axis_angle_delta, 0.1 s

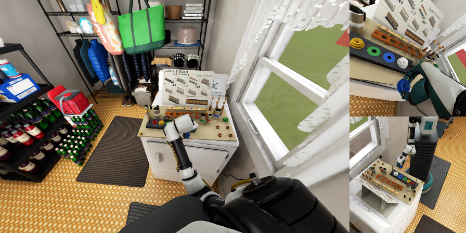R 440 -300 993, 1 0 -100, 65 -76 0, 27, tips 15 25 124, 24 67 125, 6 67 125, -11 43 56, -22 42 51. Base. Head -26 43. Camera 66 -39 1558, 66 -32 -68, -44 -90 0

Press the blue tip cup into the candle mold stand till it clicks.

position: 0.0 0.0 0.0; gripper: 1.2; thumb: 0.2 2.3 -0.7; index: -0.2 -1.2 -0.4; middle: 0.0 -1.2 -0.5; ring: 0.0 0.0 0.0; little: 0.1 0.0 0.0
